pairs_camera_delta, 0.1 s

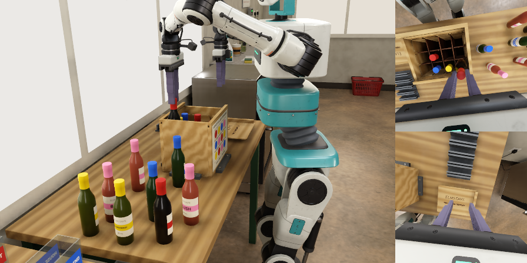R 113 -234 1760, 3 94 33, 31 -32 89, 50. L -88 -117 1333, 2 94 34, -30 33 -90, 26. Base. Camera 614, -3 -94 -34

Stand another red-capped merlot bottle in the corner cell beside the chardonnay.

R: position x=+0 y=+0 z=+0 | L: position x=+1 y=+35 z=+13 rotation rx=-0.1 ry=+0.1 rz=-0.1 grip=-26 | base forward=+0 left=+0 turn_left=+0.0
